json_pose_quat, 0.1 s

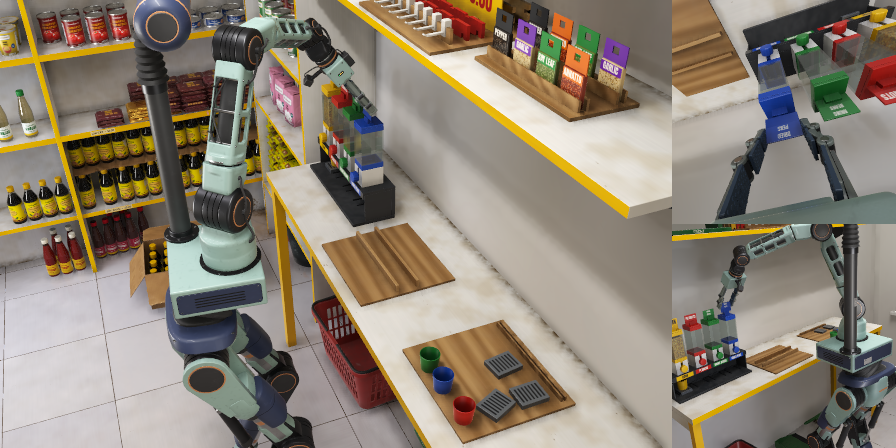R 480 396 372, 58 7 -81, -12 99 0, 57. Base. Camera -9 -1430 1226, 17 81 -56, 97 -23 -3
{"arm": {"position": [0.480, 0.396, 0.372], "rotation": [0.307, -0.056, 0.950, 0.021], "gripper": 0.057}, "base": [0.000, 0.000, 0.000]}

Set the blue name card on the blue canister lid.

{"arm": {"position": [0.484, 0.396, 0.376], "rotation": [0.306, -0.055, 0.950, 0.021], "gripper": 0.053}}
